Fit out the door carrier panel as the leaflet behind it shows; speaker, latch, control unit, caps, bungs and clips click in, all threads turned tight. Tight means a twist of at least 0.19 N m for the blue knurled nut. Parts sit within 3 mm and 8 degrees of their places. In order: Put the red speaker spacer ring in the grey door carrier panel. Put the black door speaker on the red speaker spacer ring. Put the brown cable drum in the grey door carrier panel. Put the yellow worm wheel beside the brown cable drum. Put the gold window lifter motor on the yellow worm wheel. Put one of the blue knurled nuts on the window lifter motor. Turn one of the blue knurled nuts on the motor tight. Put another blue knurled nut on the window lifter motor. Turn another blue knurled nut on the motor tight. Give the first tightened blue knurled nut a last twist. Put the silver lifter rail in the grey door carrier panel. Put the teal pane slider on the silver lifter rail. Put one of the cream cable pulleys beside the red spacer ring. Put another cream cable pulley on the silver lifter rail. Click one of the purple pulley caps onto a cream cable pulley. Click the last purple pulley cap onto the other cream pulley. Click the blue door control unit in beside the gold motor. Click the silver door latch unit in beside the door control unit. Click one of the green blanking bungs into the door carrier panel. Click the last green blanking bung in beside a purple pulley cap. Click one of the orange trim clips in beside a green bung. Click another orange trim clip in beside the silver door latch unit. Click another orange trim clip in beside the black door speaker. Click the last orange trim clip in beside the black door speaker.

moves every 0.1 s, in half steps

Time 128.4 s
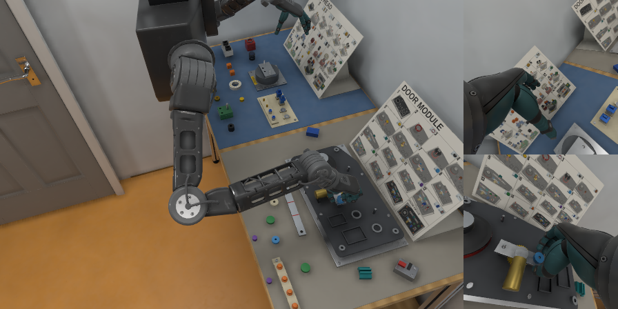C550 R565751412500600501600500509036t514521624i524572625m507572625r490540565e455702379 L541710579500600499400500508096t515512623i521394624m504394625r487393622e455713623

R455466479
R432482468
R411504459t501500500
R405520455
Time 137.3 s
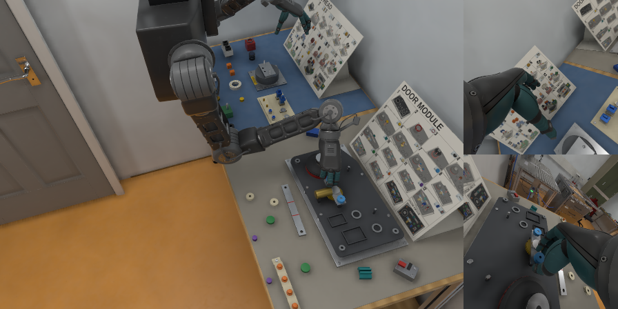C550 R561751431501600498493498400029t514524625i523568625m506568625r490540566e476734454 L541710579500600499400500508096t515512623i521394624m504394625r487393622e455713623

R498498496500438500500m500501500
R498498498500412500500e431510420
R498500500502396500500
R498498498502390500500e422492396
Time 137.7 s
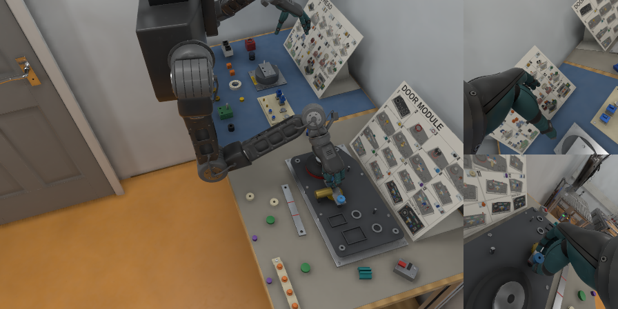C550 R560751431501600500552499415029t514524625i523568625m506569625r490540566e465736438 L541710579500600499400500508096t515512623i521394624m504394625r487393622e455713623

R498496498502390500500
R500496498500390500500
R500498500502390500500e453458379
R500498498502390498500
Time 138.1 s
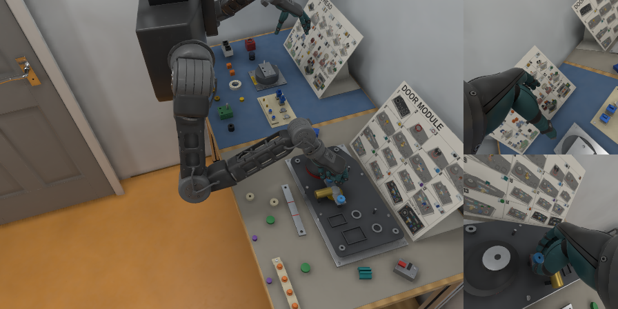C550 R560751431500600500597500474030t514524625i523568625m506569625r490540566e453730416 L541710579500600499400500508096t515512623i521394624m504394625r487393622e455713623

R500498498502390498500
R500498498502390500500
R502498498502390500500e530424392
R504496496502392500500
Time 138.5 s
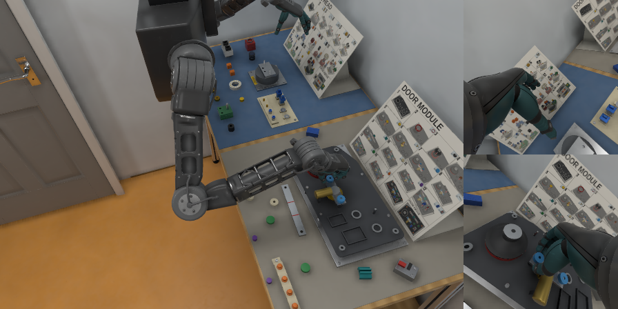C550 R559751431500600501587500549030t514524625i523568625m506569625r490540566e454716391 L541710579500600499400500508096t515512623i521394624m504394625r487393622e455713623

R502498498502392500500e562440434
R502498498502390500500
R502498500502390500500e587472481
R504498498502390500500
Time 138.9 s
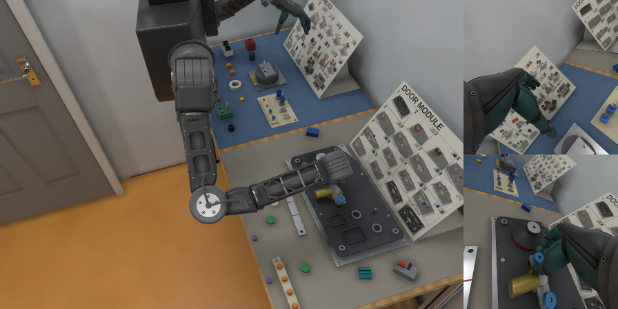C550 R559751431499600501530500595030t514524625i523568625m506569625r490540566e468706381 L541710579500600499400500508096t515512623i521394624m504394625r487393622e455713623

R504498500502390502500
R504498500500390502500
R502498500500390500500
R502500504500390500500e594482531
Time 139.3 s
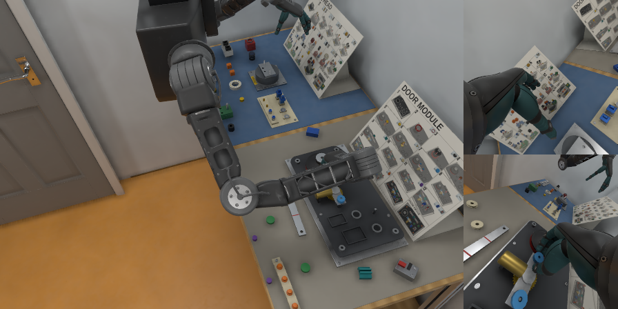C550 R560751430499600500455499589029t515525625i523568625m506569625r490540566e488704385 L541710579500600499400500508096t515512623i521394624m504394625r487393622e455713623

R502502504500390502500t500506500i500496500m500495500e595458518
R502502500498390502500e587452517
R502500496498402500500t500506500i500496500m500495500
R500502500500420500500t500505500i500496500m500495500
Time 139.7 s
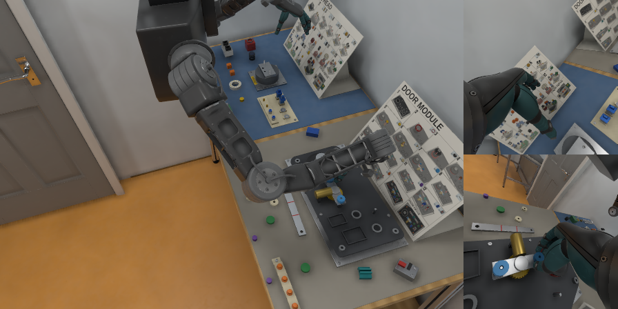C550 R560751430499600499407499537020t515530625i524565625m506565626r490540566e504697389 L541710579500600499400500508096t515512623i521394624m504394625r487393622e455713623

R500504502500460502500t500505500i500501500m500499500e523490511
R500502500500512502500t500504499i500499500m500499499
R500500498500562500500t500511496i499496499m500497498r500500499
R498502498500594500500t501512495i499493498m500493497r500500497
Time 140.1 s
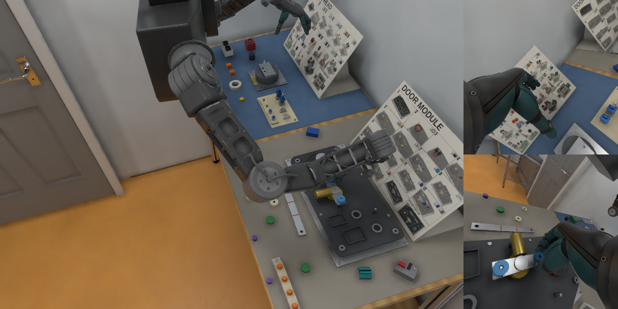C550 R560751430498600500414499551017t514532624i524564625m506565625r490540565e505695389 L541710579500600499400500508096t515512623i521394624m504394625r487393622e455713623

R498500500500610500500t502513496
R498500500500616500500t502513496m500493497r500500497
R498500500500618498500t502515495i499494498m500492497r500500497
R500500500502618498500t502517495
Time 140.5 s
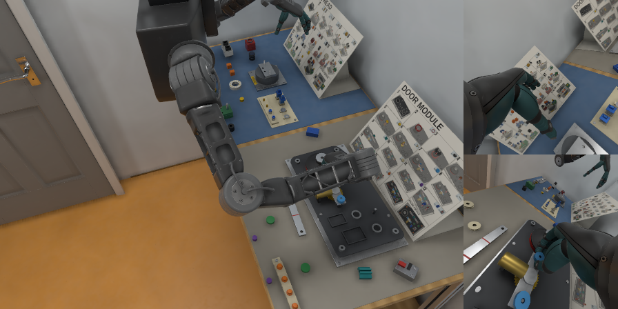C550 R560752430498600500468500595016t514532624i524563625m506564625r490540562e490693378 L541710579500600499400500508096t515512623i521394624m504394625r487393622e455713623

R500498500502614498500i499494498r500500497e420430441
R500498500502608498500r500501497
R502500500500598498500
R502498502502582498500
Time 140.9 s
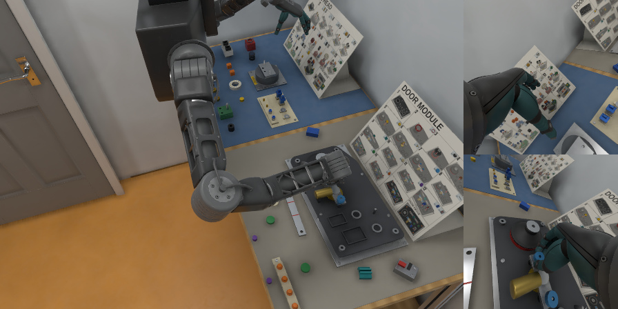C550 R559752430498600501543500590016t515533624i524563625m506564625r490541558e477677368 L541710579500600499400500508096t515512623i521394624m504394625r487393622e455713623

R502498502502568498500t502516495i499493498r500501498
R502498502502560498500
R502498504502560498500e490482495
R500500504502562500500e474526502
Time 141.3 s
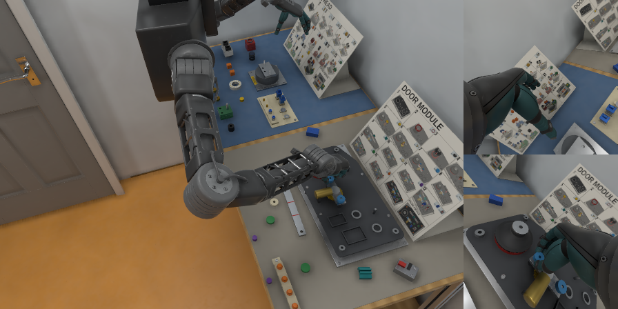C550 R559752431500600501581499559016t515532624i524562625m506564625r490542556e475667365 L541710579500600499400500508096t515512623i521394624m504394625r487393622e455713623

R502500504502564500500e456570509
R502500502500566500500
R502500500500582498500t504517494r499501500
R502500500500602500500
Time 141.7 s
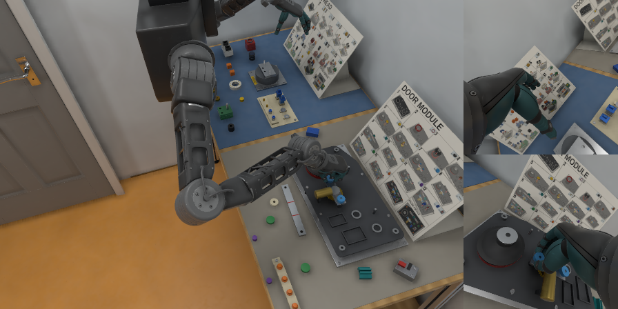C550 R559752431501600502599499511016t514532624i524562625m506563625r490543556e466685368 L541710579500600499400500508096t515512623i521394624m504394625r487393622e455713623

R502500500500614500500
R504498500498618500500
R504498500498618500500
R504498500498618500500
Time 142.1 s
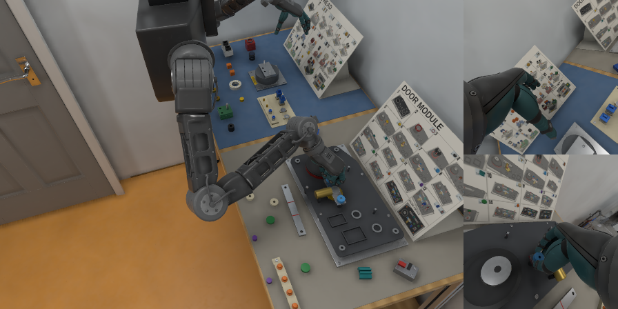C550 R560752431502600501577499436016t515531624i524562625m506563625r489543556e466714388 L541710579500600499400500508096t515512623i521394624m504394625r487393622e455713623

R504498502498596500500e554570601
R502498502498564502500
R502498500500542502500
R502498500500534502500e521524547
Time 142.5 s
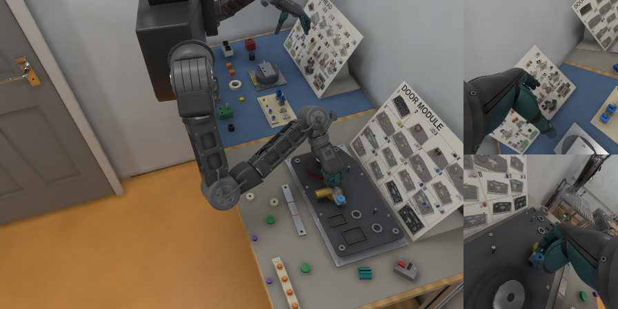C550 R560752431502600500542499409016t515532624i524562625m506563625r489543556e473724404 L541710579500600499400500508096t515512623i521394624m504394625r487393622e455713623

R504498500500534500500e508536576
R504498500500534500500e491552625
R502500500500534502500t504516495i499496499m499494498e488548643
R502500500498542502500t502507498i500499499m500497499e501534656
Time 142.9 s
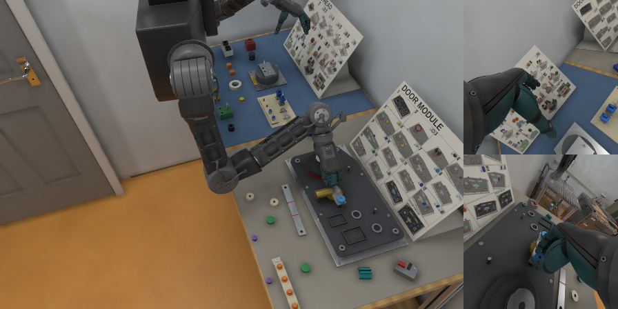C550 R560751431502600500519499402016t514531624i524561625m506563625r489543556e473732424 L541710579500600499400500508096t515512623i521394624m504394625r487393622e455713623

R502500498498552502500t500499500i500501500m500501500e516518663
R498502500500544502500t500498500i500503500m500503500e517504625
R498502502500522502500t501497500i500505501m500506500
Rt501496500i500505500
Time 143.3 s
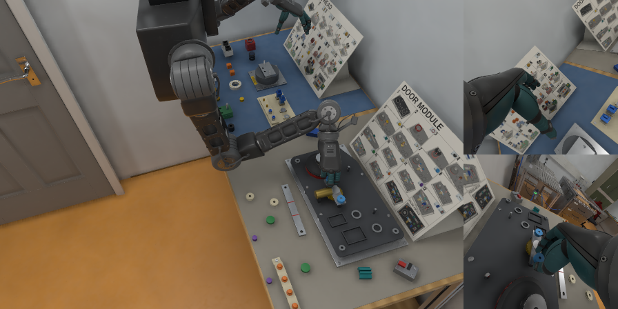C550 R560751431502600499495499400022t514528624i524565625m506565624r489543556e475734448 L541710579500600499400500508096t515512623i521394624m504394625r487393622e455713623

Ri500502500
Rm500505501
R500502500500482500500
R500500500500456500500m500504501
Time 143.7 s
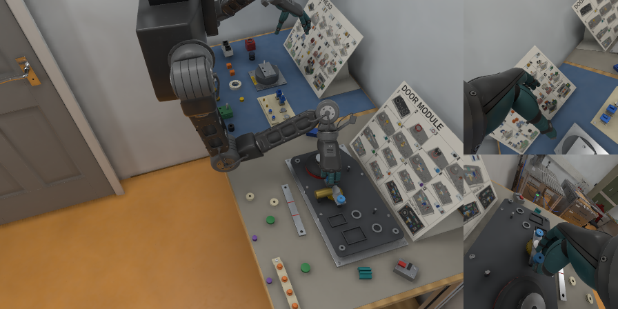C550 R560751431502600498503498400026t514525624i524566624m506566624r489543556e474734447 L541710579500600499400500508096t515512623i521394624m504394625r487393622e455713623

R498500498502426502500m500504501
R498500498502402502500m501505501
R498498498502386500500e418492395
R498496500502380500500t500499500i500501500m500499500r500498504
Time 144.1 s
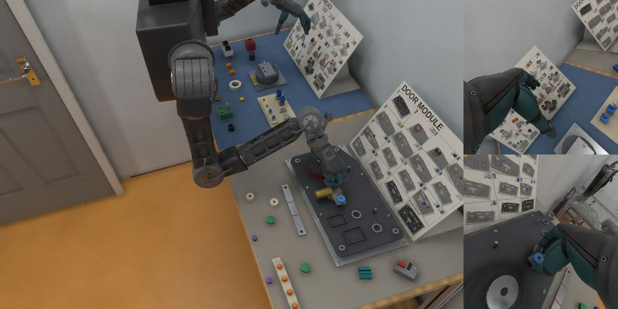C550 R560751431501600500565499424028t514525624i524566624m507571625r489543556e461735432 L541710579500600499400500508096t515512623i521394624m504394625r487393622e455713623

R500496500500380500500i500502501r501497506
R500498500502382500500r501497507e450450369
R498498502502382500500i500502501r500499506
R498496500502382500500i500501500r500500504
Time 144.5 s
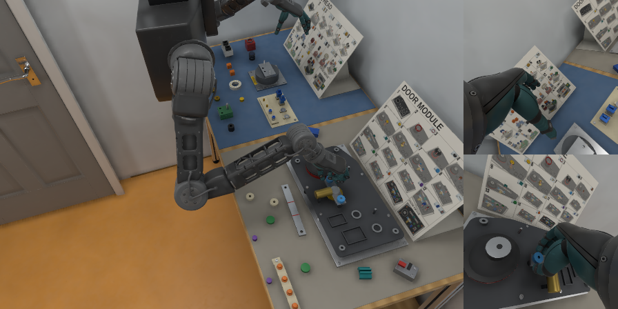C550 R560751431500600500600500496029t514525624i524568626m506569625r490540564e452726406 L541710579500600499400500508096t515512623i521394624m504394625r487393622e455713623

R500498500502382500500t501500500
R502498500504382500500e536416390
R502498500504382500500
R502498500504382500500e573442444
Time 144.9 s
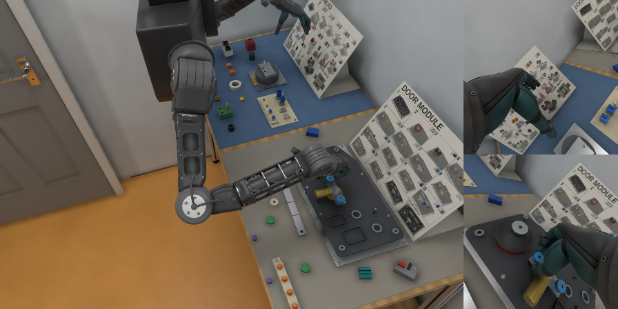C550 R559751431500600500571500570029t515525624i524569625m506569625r490540566e458709384 L541710579500600499400500508096t515512623i521394624m504394625r487393622e455713623

R502498500502382500500
R502498502502382500500e598480494
R502498502502382502500
R502498502502380502500
